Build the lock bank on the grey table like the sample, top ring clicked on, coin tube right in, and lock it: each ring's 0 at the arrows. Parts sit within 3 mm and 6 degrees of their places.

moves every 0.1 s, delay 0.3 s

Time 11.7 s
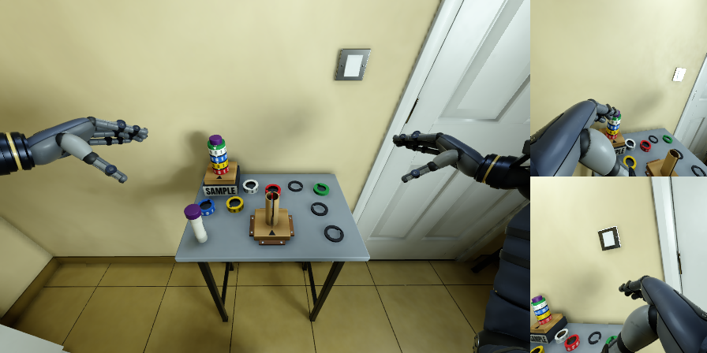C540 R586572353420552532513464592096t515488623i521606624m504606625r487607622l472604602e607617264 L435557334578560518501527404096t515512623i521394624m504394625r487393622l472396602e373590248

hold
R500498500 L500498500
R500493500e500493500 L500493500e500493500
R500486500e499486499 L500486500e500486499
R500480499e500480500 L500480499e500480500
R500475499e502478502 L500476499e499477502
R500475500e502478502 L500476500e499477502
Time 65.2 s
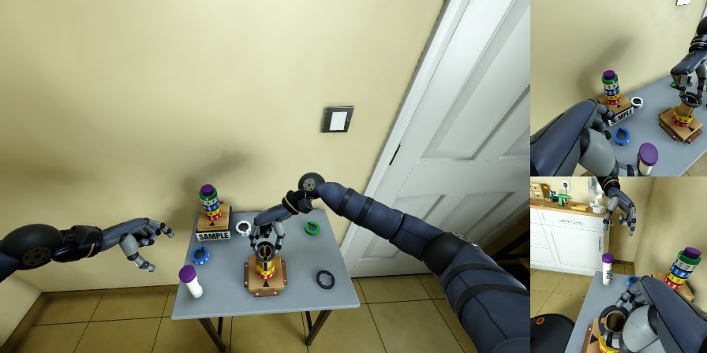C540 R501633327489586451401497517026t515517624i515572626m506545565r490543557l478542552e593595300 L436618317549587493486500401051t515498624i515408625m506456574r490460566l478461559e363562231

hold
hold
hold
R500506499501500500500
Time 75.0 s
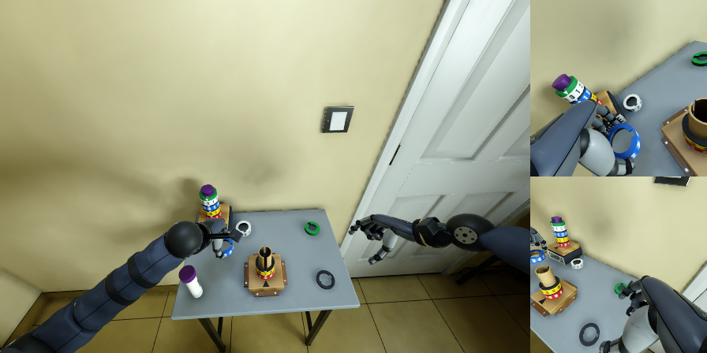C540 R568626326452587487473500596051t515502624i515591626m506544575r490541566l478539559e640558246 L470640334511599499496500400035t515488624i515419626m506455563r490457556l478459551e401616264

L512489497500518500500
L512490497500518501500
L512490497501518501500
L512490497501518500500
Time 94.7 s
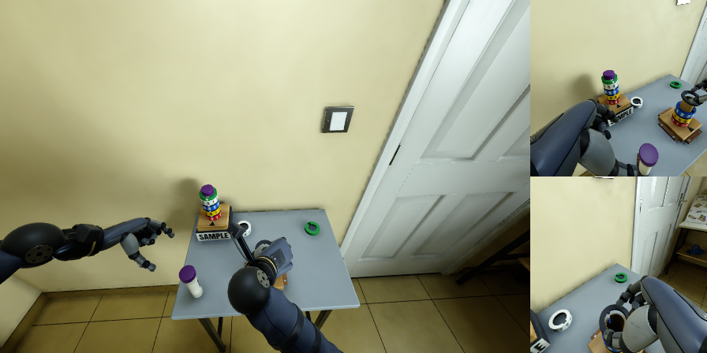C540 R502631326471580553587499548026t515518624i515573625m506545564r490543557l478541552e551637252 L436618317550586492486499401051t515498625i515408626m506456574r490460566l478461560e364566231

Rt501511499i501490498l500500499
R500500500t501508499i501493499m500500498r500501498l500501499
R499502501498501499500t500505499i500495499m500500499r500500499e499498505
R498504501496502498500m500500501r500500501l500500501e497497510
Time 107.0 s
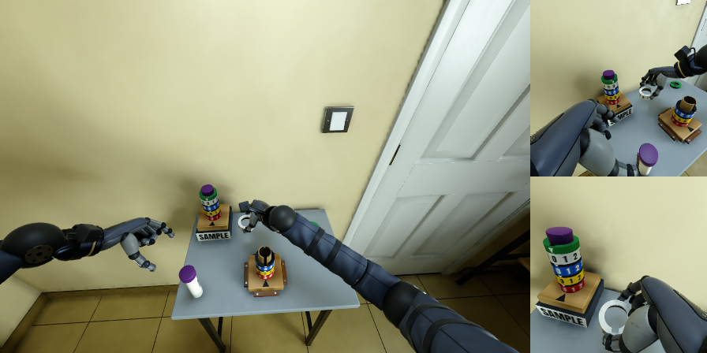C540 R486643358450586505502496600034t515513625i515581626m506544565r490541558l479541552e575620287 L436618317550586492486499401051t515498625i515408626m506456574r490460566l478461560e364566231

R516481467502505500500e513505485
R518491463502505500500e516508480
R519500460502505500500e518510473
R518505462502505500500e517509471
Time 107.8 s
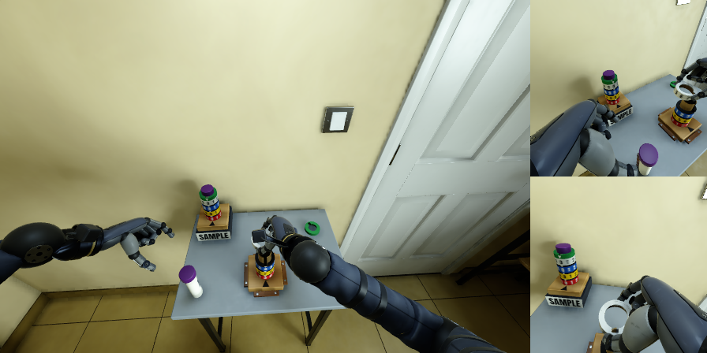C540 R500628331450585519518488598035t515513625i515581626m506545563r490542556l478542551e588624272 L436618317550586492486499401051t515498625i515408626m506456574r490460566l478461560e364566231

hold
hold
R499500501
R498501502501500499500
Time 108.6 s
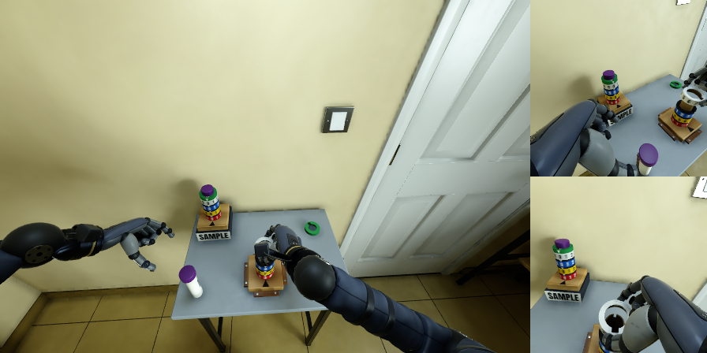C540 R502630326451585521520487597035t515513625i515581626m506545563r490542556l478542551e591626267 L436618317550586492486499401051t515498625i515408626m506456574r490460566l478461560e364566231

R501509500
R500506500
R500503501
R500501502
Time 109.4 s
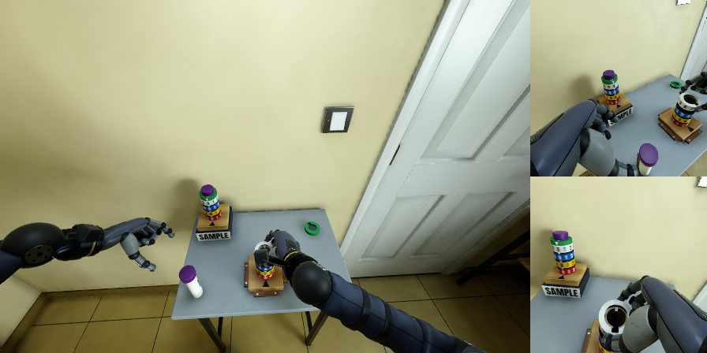C540 R502636326451585521520488597035t515513625i515581626m506545563r490542556l478542551e592627264 L436618317550586492486499401051t515498625i515408626m506456574r490460566l478461560e364566231

R500501501494500499500
R500501501495500500500
hold
hold
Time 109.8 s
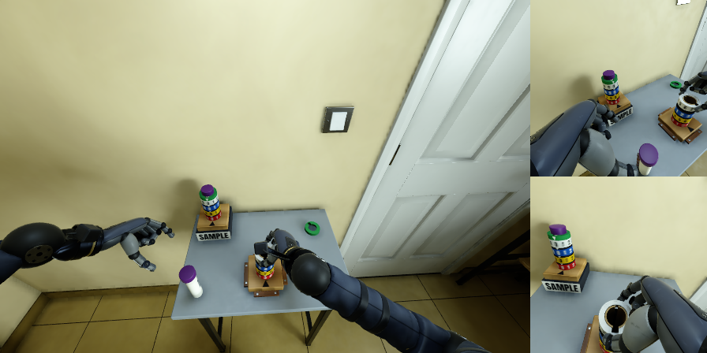C540 R502637327452586515520495598035t515513625i515581626m506545563r490542556l478542551e590626266 L436618317550586492486499401051t515498625i515408626m506456574r490460566l478461560e364566231

R500502500
R500504500
R500505500
R500504500e501499501
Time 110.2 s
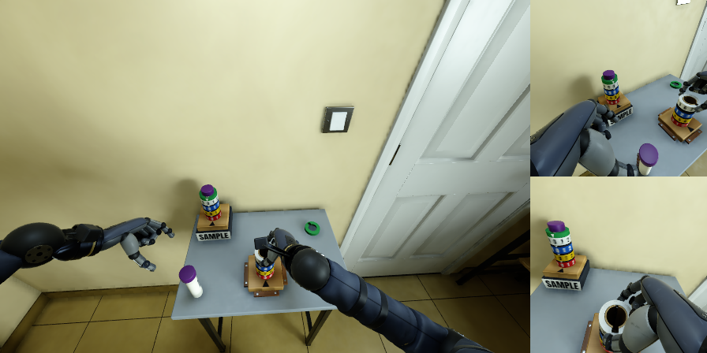C540 R502638327452587511520499598035t515513625i515581626m506545563r490542556l478542551e590626267 L436618317550586492486499401051t515498625i515408626m506456574r490460566l478461560e364566231

R500503500e501499502
Re500499501
hold
hold
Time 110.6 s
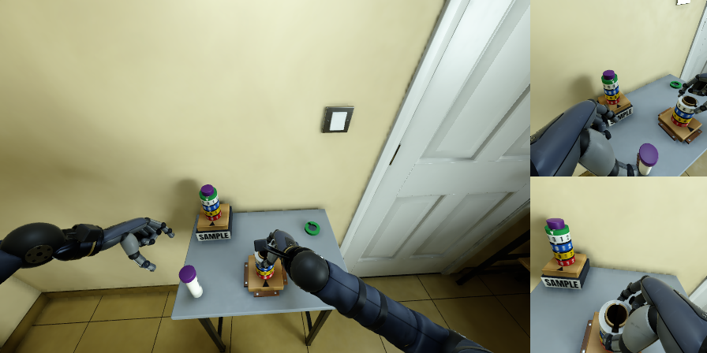C540 R502639327452587511520499598035t515513625i515581626m506545563r490542556l478542551e590626267 L436618317550586492486499401051t515498625i515408626m506456574r490460566l478461560e364566231

Rt501510499i501491499r500501499
Rt500503500i500497500r500501500
Rt500499500i500501500r500499500
Rt500498500i500502500r500499500
Rt500497500i500503500
Rt500496500i500504500
Rt500492500i500508500m500499505r500499502l500498504
Rm500498507r500499506l500499503
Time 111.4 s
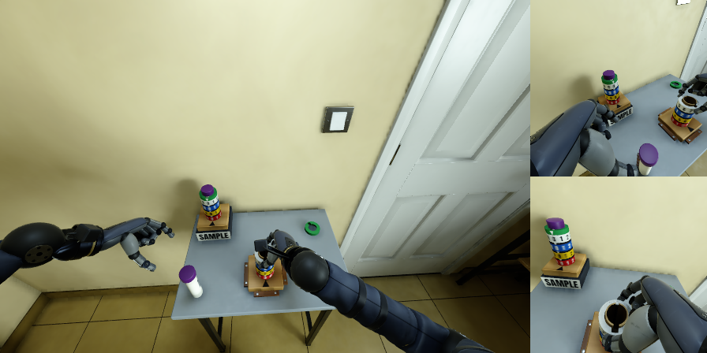C540 R502640327452587511520499598038t515511625i515583626m506545563r490542556l478542551e590626267 L436618317550586492486499401051t515498625i515408626m506456574r490460566l478461560e364566231

Rm500499508l501498505
Rm500500506l501500503
Rm500501504r500500502l500500503
Rr500500502l500500502
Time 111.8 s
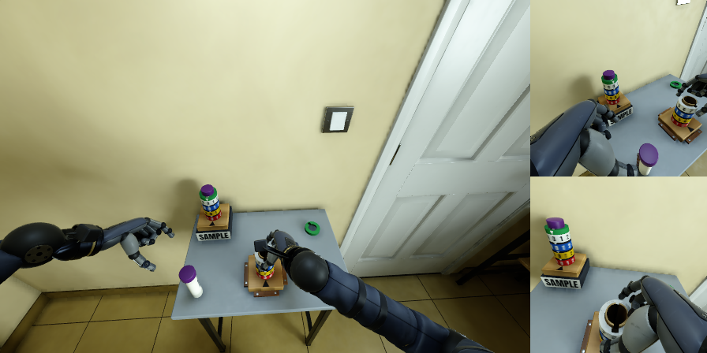C540 R502640327452587511520499598049t515503625i515591626m506543568r490541560l478540554e590626267 L436618317550586492486499401051t515498625i515408626m506456574r490460566l478461560e364566231

R501499500r500500502
R503497499m500500501r500500502l501500501
R505494499r500500502l501500501
R508489498
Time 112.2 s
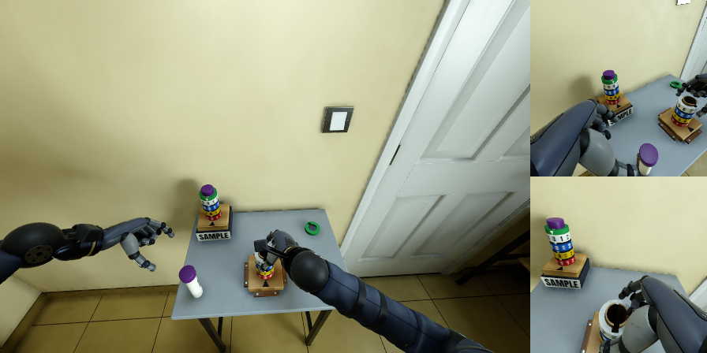C540 R502640327452587511520499598050t515502625i515591626m506544573r490541564l478540558e590626267 L436618317550586492486499401051t515498625i515408626m506456574r490460566l478461560e364566231

R511485499500502499500l500499501
R512482503500507500500
R512481508500512500500
R517487517500515500500
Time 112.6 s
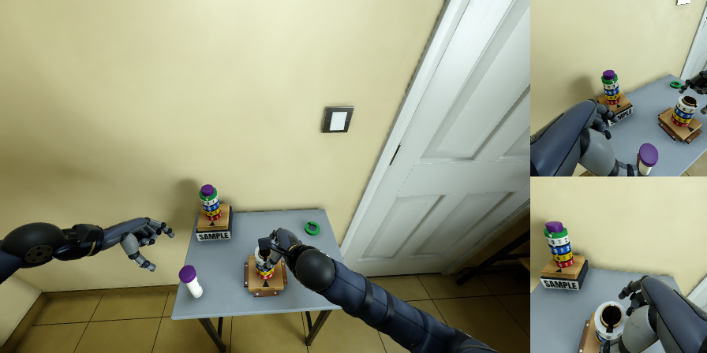C540 R505636326452587511520499598050t515502625i515591626m506543574r490541566l479540559e592625267 L436618317550586492486499401051t515498625i515408626m506456574r490460566l478461560e364566231

R524495524500517500500e497498506
R527503528500518500500e500498504
R529509529500519500500e499500501
R528514528500518500500e498501499
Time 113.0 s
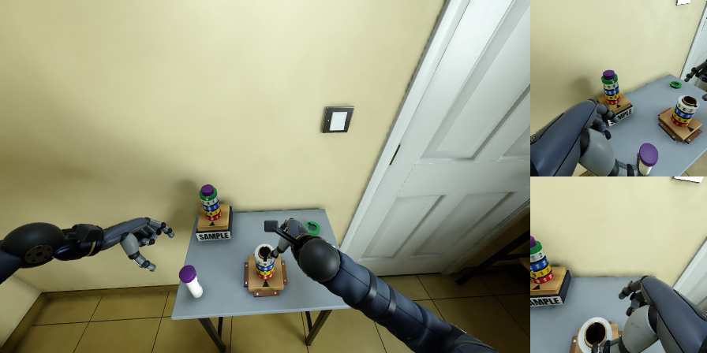C540 R512629332455587520539499592050t515502625i515591626m506543574r490541566l479539560e590625269 L436618317550586492486499401051t515498625i515408626m506456574r490460566l478461560e364566231

R527519527500518500500e497502498
R526522527500518500500
R526524527500518500500
R526525526500518500500
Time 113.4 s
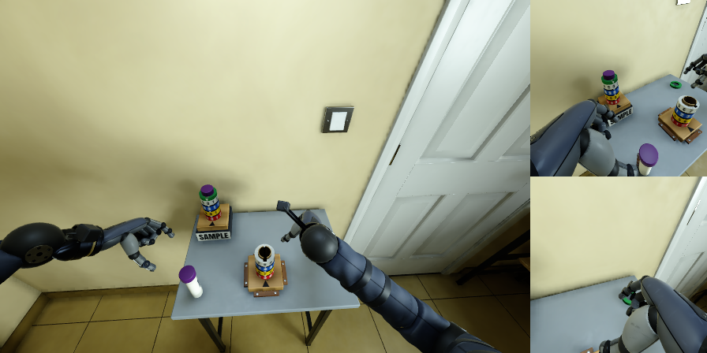C540 R524634345462587531563499578050t515502625i515591626m506543574r490541566l479539560e590625270 L436618317550586492486499401051t515498625i515408626m506456574r490460566l478461560e363566231

R526525526501519500500
R526524527501519500500
R525523526500517500500e488499510
R521520522500515500500e490498511
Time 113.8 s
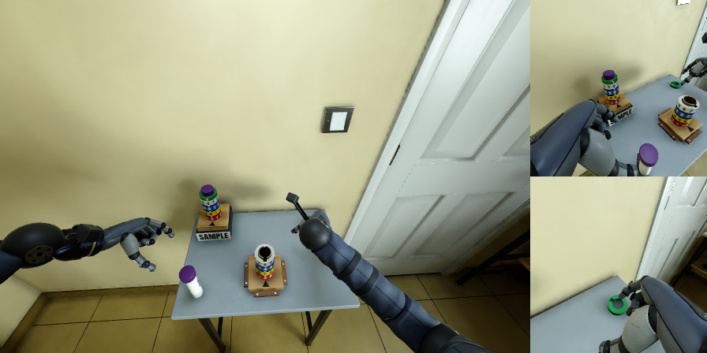C541 R537645357472587540582500558050t515502625i515591626m506544574r490541566l479539560e586626269 L436618317550586492486499401051t515498625i515408626m506456574r490460566l478461560e364566231

R517515517501512500500
R509508509
R502502502500502500500
hold
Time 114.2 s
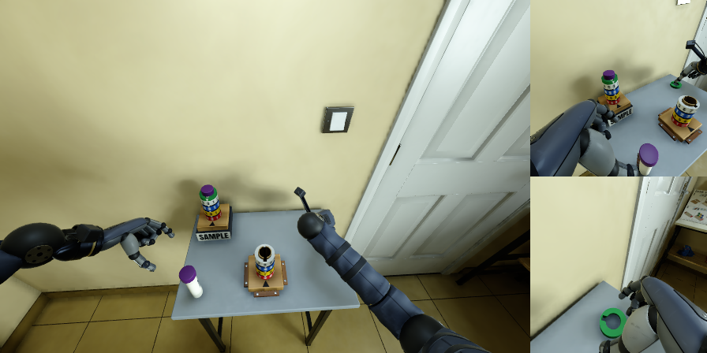C541 R547655368482587547594500535050t515502625i515591626m506544574r490541566l479539560e581627273 L436618317550586492486499401051t515498625i515408626m506456574r490460566l478461560e364566231

hold
R500510500
R500519500
R500520499
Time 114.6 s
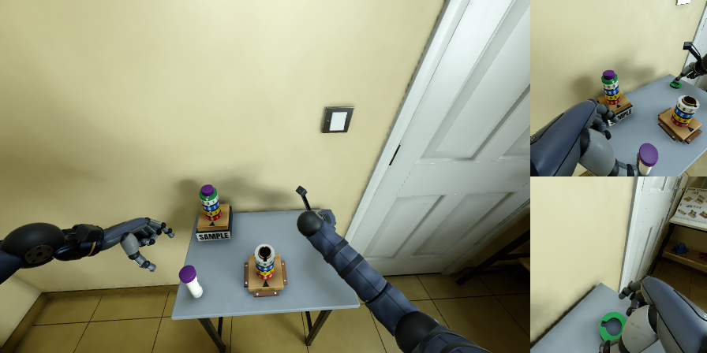C540 R549656370484587547595500532050t515502625i515591626m506544574r490541566l479539560e579627274 L436618317550586492486499401051t515498625i515408626m506456574r490460566l478461560e364566231

R500517499
R500512500
R500507500
R500503500
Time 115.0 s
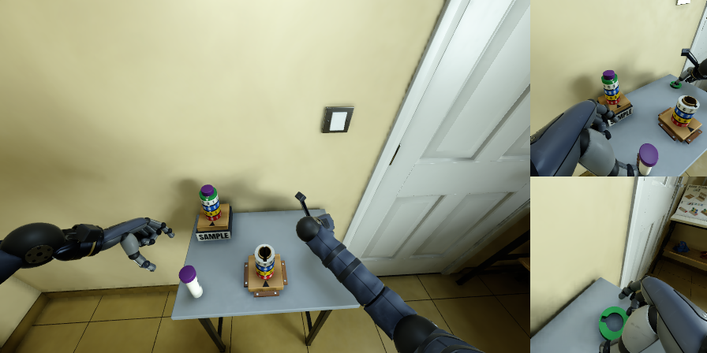C541 R549663370484587547595500532050t515502625i515591626m506544574r490541566l479539560e578628273 L436618317550586492486499401051t515498625i515408626m506456574r490460566l478461560e364566231

hold
hold
Rt500507500i500493500
Rt500511500i500489500
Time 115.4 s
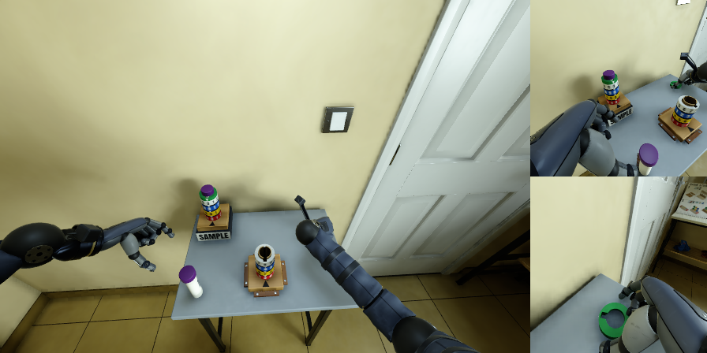C541 R549666370484587547595500532050t515502625i515591626m506544574r490541566l479539560e578628272 L436618317550586492486499401051t515498625i515408626m506456574r490460566l478461560e364566231

Rt500510500i500489500
Rt500510500i500489500
Rt500509500i500488500
Rt500498500i500499500
Rt500505499i501492499m500500499r500500499l500500499
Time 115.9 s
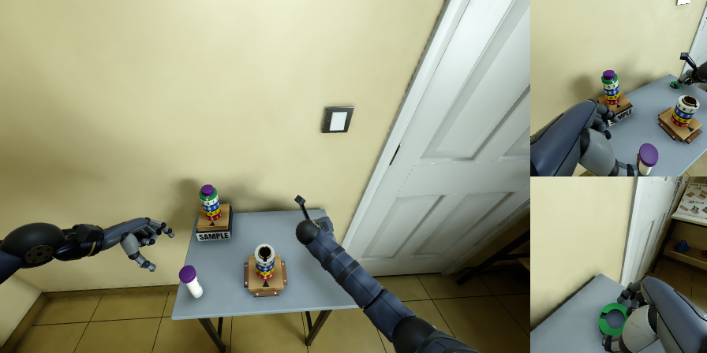C540 R549666370484587547595500532034t515513625i515580626m506544574r490541566l479539560e578628272 L436618317550586492486499401051t515498625i515408626m506456574r490460566l478461560e364566231

Rt500510498i501489498m500500497r500500497l501500497
Rt500512498i500488498
Rt500512498i501488497m500500497r500500497l501501497
R500500500t500513498i501487497m500500497r500500497
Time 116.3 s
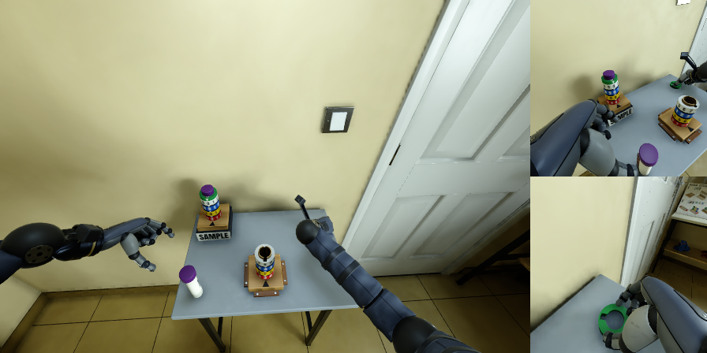C540 R549666370484586548595500532028t516516625i516574626m506544574r490540566l478539559e578628272 L436618317550586492486499401051t515498625i515408626m506456574r490460566l478461560e364566231

R500499500t500514498i501486497m500500497l500500498
R500497500t500512498i501488497m500500497r500500497l500500498
R500495500t500508499i500492499m500500497l500501498
R500492500t500506499i500494499m500500497r500501497l500501498
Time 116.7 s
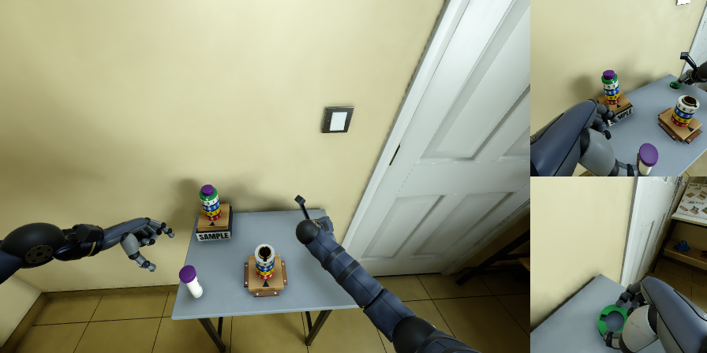C540 R549666370484587547595500532026t516517624i516572625m506544569r490540561l479540555e578628272 L436618317550586492486499401051t515498625i515408626m506456574r490460566l478461560e364566231

R500489500m500501498
R499488498500496499500r500501499l500501499e508497502
R495488495500490499500r500501500
R493489493499486499500
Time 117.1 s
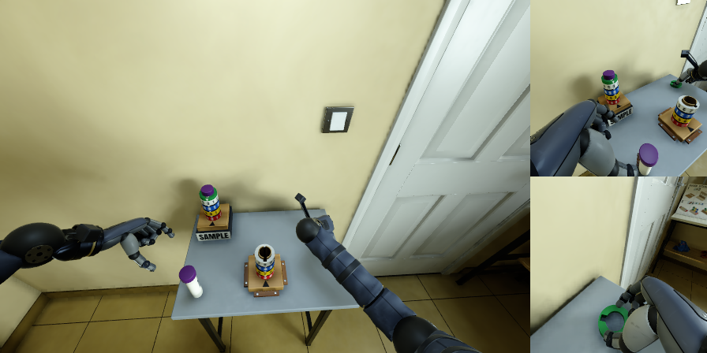C540 R549663370484587547595500532026t515517624i515572625m506544566r490541558l479540553e578628272 L436618317550586492486499401051t515498625i515408626m506456574r490460566l478461560e364566231

R492489491499483500500
R491488490499482500500
R491487490499482499500
R490487491499481499500e522490498
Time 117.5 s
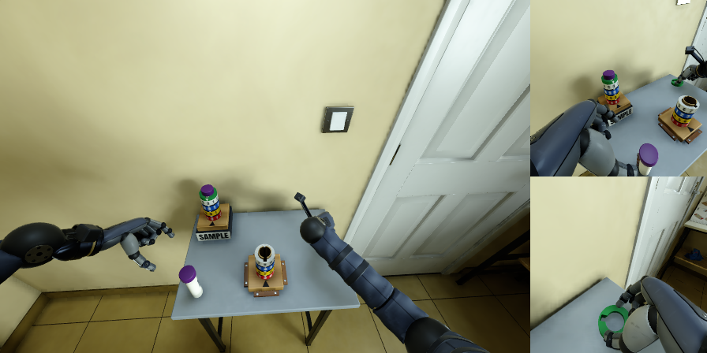C541 R546658367478587544588499547026t515517624i515572625m506545565r490542558l478541552e583627272 L436618317550586492486499401051t515498625i515408626m506456574r490460566l478461560e364566231

R490488491499481499500e522489499
R491488491499482499500t500507499i501493499e520489500
R491487491499482500500i501494499
R490487491499482500500
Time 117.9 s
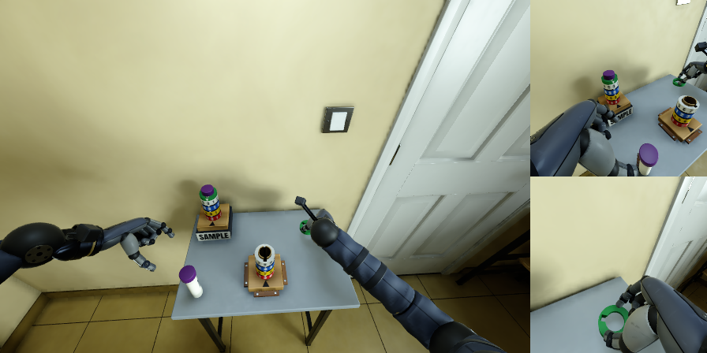C540 R541652363468588534571499570026t515517624i515572625m506545565r490542558l478541552e592624269 L436618317550586492486499401051t515498625i515408626m506456574r490460566l478461560e364566231

R490487491499482499500
R490487491500481499500
R490487491500481499500i501493499
R490488491499482499500
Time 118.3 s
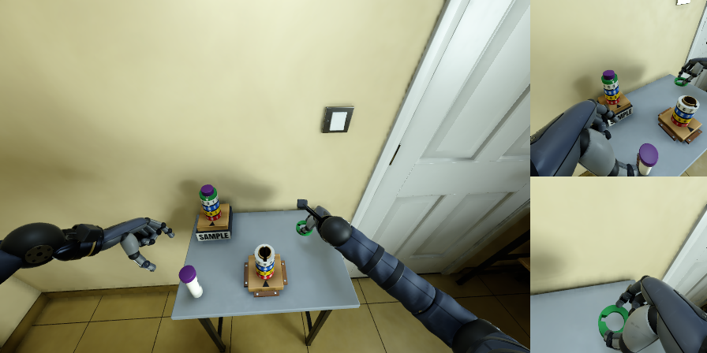C540 R537647358461589523549499587026t515517624i515572625m506545565r490542558l478541552e600619269 L436618317550586492486499401051t515498625i515408626m506456574r490460566l478461560e364566231

R490487491499482499500i501494499
R492490493500486500500
R496495497i500493498
Ri500494499
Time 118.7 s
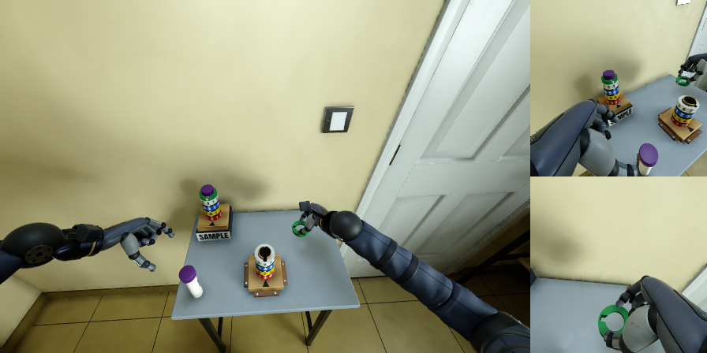C540 R532641354458590511523499597026t515517624i515572626m506545565r490542558l478541552e606613271 L436618317550586492486499401051t515498625i515408626m506456574r490460566l478461560e363566231

hold
hold
R496495496499492500500
R491490492499483499500
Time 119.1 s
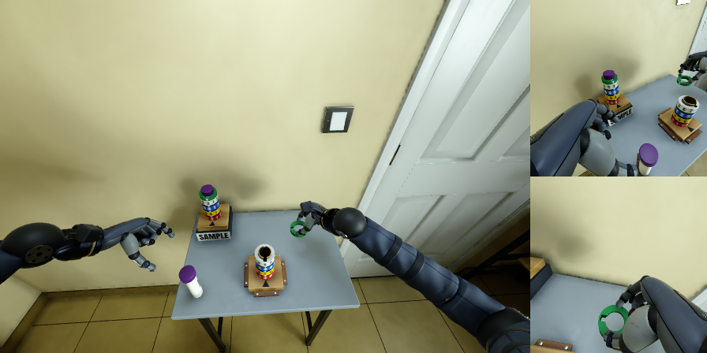C540 R530639352457590507514499599026t515517624i515572625m506545565r490542558l478541552e609611272 L436618317550586492486499401051t515498625i515408626m506456574r490460566l478461560e364566231

R490487491500481499500i501493498
R489487491500482499500t501508499i501491498m500500499r500501499e508485510
R489487491501482499500t501507499i501493499
R489487491501482499500
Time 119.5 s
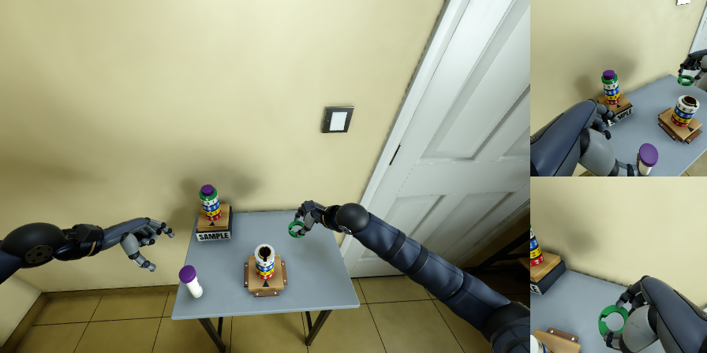C540 R528637350457590501501499600026t515517624i515572626m506545565r490542558l478541552e610608274 L436618317550586492486499401051t515498625i515408626m506456574r490460566l478461560e364566231

R489487491500482499500t500506499
R489487491500481499500
R488488491500481500500m500500501
R488488490500482500500r500500501
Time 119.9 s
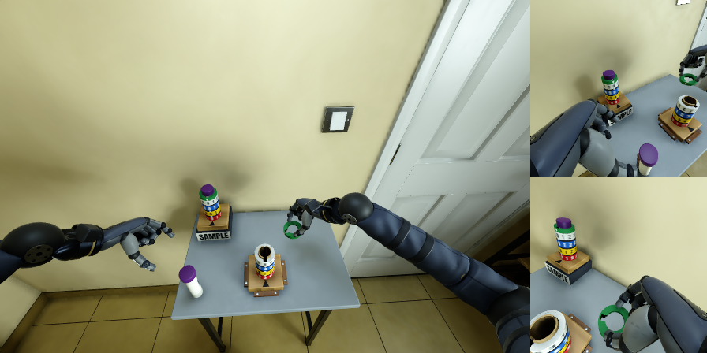C540 R523631345461591489470499595026t515517624i515572625m506545564r490543557l478541552e612602278 L436618317550586492486499401051t515498625i515408626m506456574r490460566l478461560e364566231

R488490490501482499500
R488492489501482499500
R487494488500482499500
R486496488500482500500
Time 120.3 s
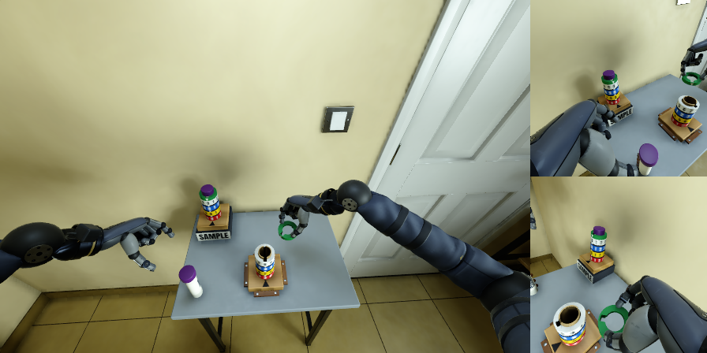C541 R518626341465592480447499585027t515517624i515572625m506545565r490543557l478541552e611599283 L436618317550586492486499401051t515498625i515408626m506456574r490460566l478461560e364566231

R485498488501482500500
R485499488501482499500
R485499487501482500500
R486500487501482500500
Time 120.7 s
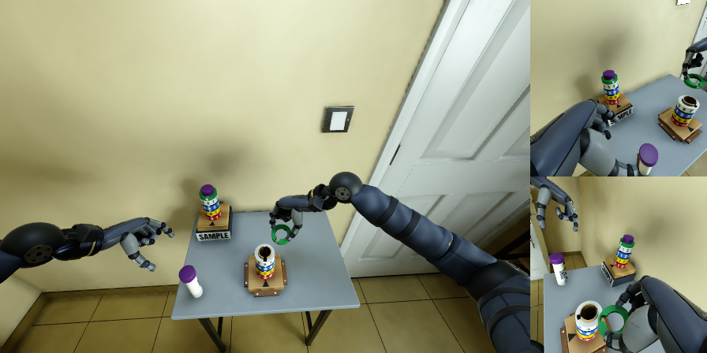C540 R513623335473592472426499567027t515517624i515572625m506545565r490543558l478541552e607598288 L436618317550586492486499401051t515498625i515408626m506456574r490460566l478461560e364566231

R487502488501482499500
R487504489501482500500
R489506491501482500500
R492508493501482500500
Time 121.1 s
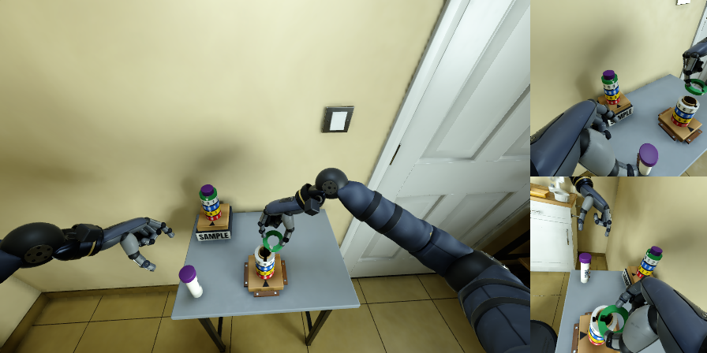C540 R506623329484593467409498540027t515517624i515572625m506545565r490543558l478541552e601598293 L436618317550586492486499401051t515498625i515408626m506456574r490460566l478461560e364566231

R495509496501485500500
R498510498501489500500
R500507500500494500500
hold
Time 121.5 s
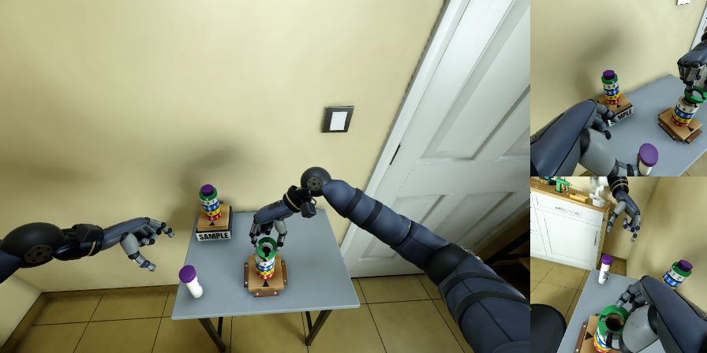C541 R502626325493594466401498514027t515517624i515572625m506545565r490543558l478541552e594599297 L436618317550586492486499401051t515498625i515408626m506456574r490460566l478461560e364566231

hold
hold
R499499501500502500500
R498499502499503501500
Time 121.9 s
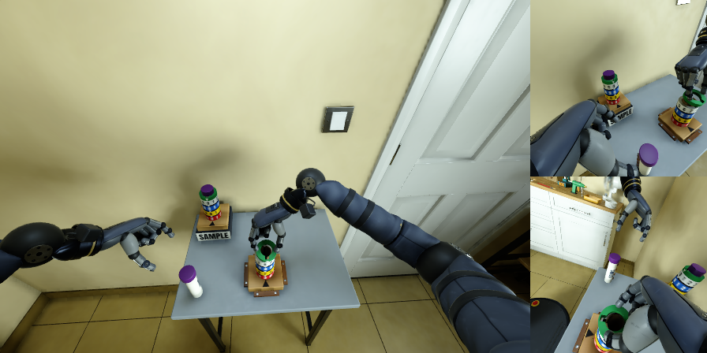C541 R502629325496594465400498506027t515517624i515572625m506545565r490543558l478541552e591600298 L436618317550586492486499401051t515498625i515408626m506456574r490460566l478461560e364566231

R498501501
R499504500
R500504500
R500503500
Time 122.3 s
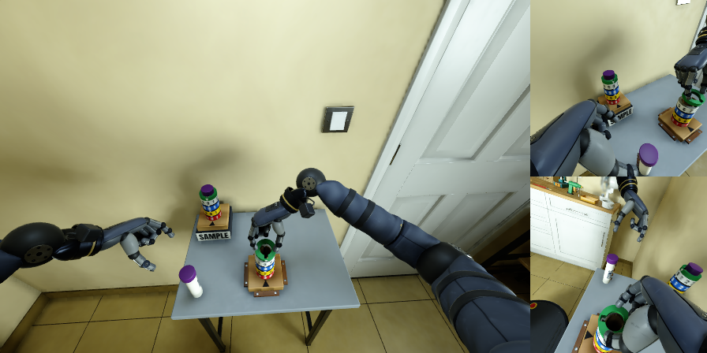C540 R501629326494593465400497509027t515517624i515572625m506545565r490543558l478541552e591600298 L436618317550586492486499401051t515498625i515408626m506456574r490460566l478461560e364566231

R500502501
R500502502499500500500
R500502503497500500500
R500502503495500500500
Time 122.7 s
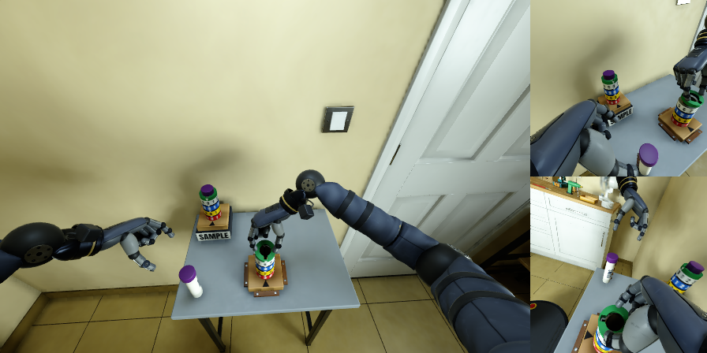C540 R501630326494593465400497509027t515517624i515572625m506545565r490543558l478541552e591601298 L436618317550586492486499401051t515498625i515408626m506456574r490460566l478461560e364566231

R500502502493500499500
R500502502491501499500
R500502502492500499500
R500502502494500500500
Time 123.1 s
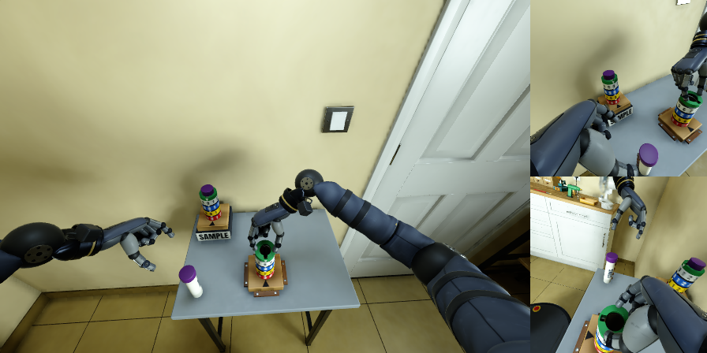C540 R501631327494592461400498509027t515517624i515572625m506545565r490543558l478541552e589601298 L436618317550586492486499401051t515498625i515408626m506456574r490460566l478461560e364566231

R500502501496500500500
hold
R500499500
hold
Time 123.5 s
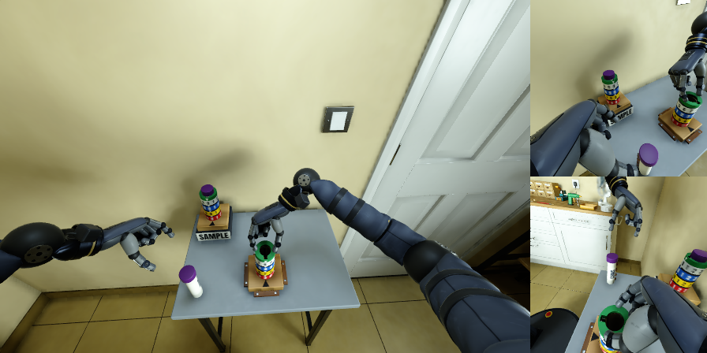C541 R501632327495586449400500509026t515517624i515572625m506545565r490543558l478541552e586601300 L436618317550586492486499401051t515498625i515408626m506456574r490460566l478461560e364566231

R500500500
R500501500499500500500
R500502501498500500500
R500504501
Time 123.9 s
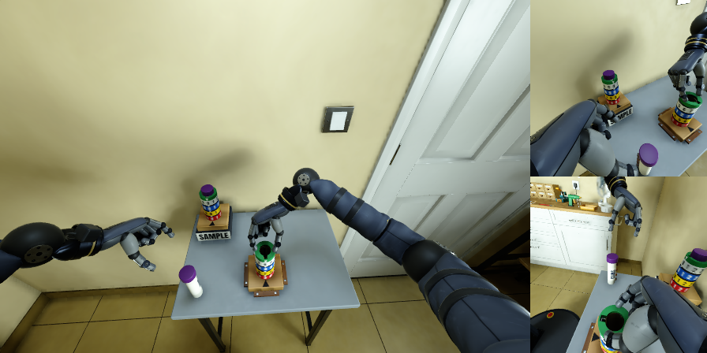C540 R501632327495586449400500509027t515517624i515572625m506545565r490543558l478541552e586601300 L436618317550586492486499401051t515498625i515408626m506456574r490460566l478461560e364566231

R500505500
R501508499t500508500
R501512499t500509499i500492498m500500499r499500499
R501516499t499511499i500491498
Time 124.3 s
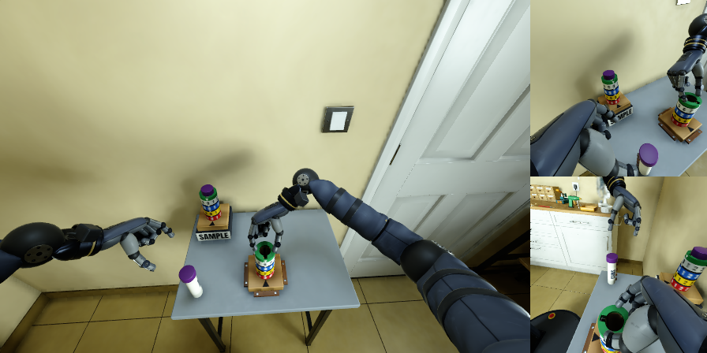C540 R501632327495585447400500509027t515517624i516572625m506545565r490543558l478541552e585602300 L436618317550586492486499401051t515498625i515408626m506456574r490460566l478461560e364566231

R501520499t499513498i500490498m500500498r500500498l500500499
R502522499t498515498i500489498
R503524498t498517498i500488498
L500501503500500500500
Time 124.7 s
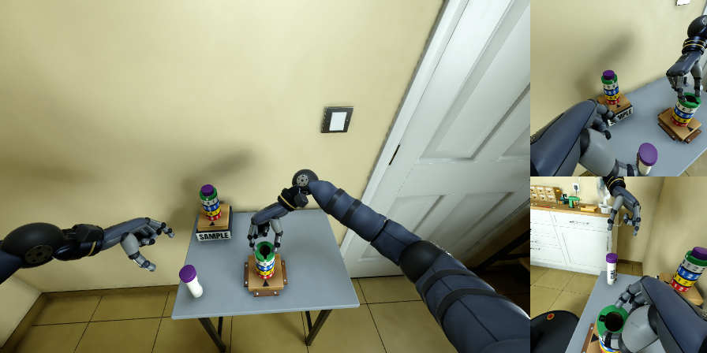C540 R500633328494585448400499509027t518515624i517570625m506545564r490543557l478541552e584602301 L436618317550586492486500401051t515498625i515408626m506456574r490460566l478461560e363566232

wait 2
R503517497
R503511497
R502505497
R502500498e504496500
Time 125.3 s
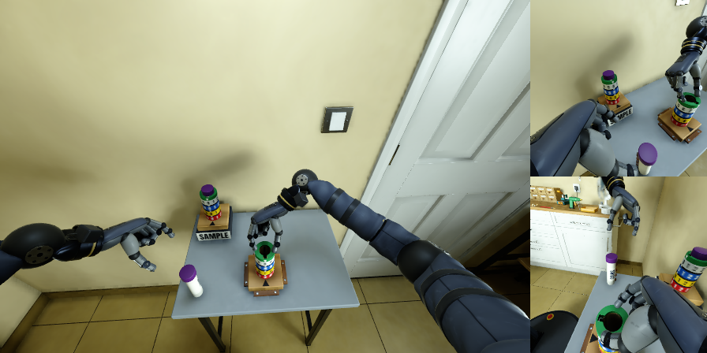C540 R500634329494585448400498509028t520515624i518570625m506545563r490543556l478541551e583602301 L436618318550587493486500401051t515498625i515408626m506456574r490460566l478461560e363566232

R502497498
R501496499t499515497i501486497l500501500
Rt500510498i501490498
Rt501512498i501489497
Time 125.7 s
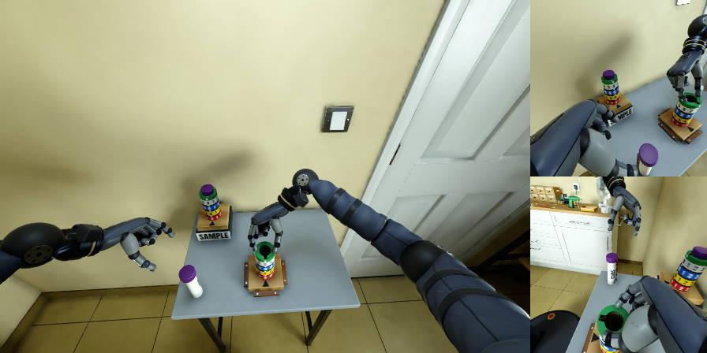C541 R501633327495585447400500509026t517517625i516571625m506545563r490543556l478541551e585602300 L436618317550586492486500401051t515498625i515408626m506456574r490460566l478461560e364566231

Rt501513498i501487497
Rt501515497i502486496
Ri502486497
R500500500
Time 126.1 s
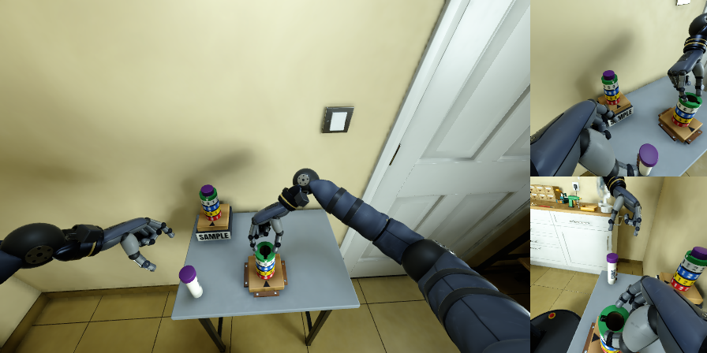C541 R501632327495585447400500509026t515517624i515572626m506545563r490543556l478542551e585601300 L436618317550586492486500401051t515498625i515408626m506456574r490460566l478461560e364566231

R500502500
R500503500
Rt501513498i501488497
Rt500511499i500490498
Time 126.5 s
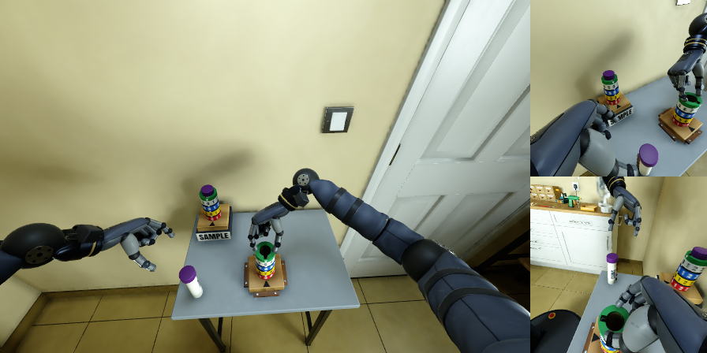C541 R501632327495585447400500509026t515517624i515572625m506545563r490543556l478542551e585601300 L436618317550586492486500401051t515498625i515408626m506456574r490460566l478461560e364566231

Rt501513498i501488497
Rt500514498i501487497
Rt500513498i501489498l500499500 L500501500500502500500t500496500i500504500
Rt500504500i500499500m500500504r500499502l501498502 L502502500500507501500
Rt499491500i499513500m500500507r500498507l502497504 L504504500500513502500i500504500
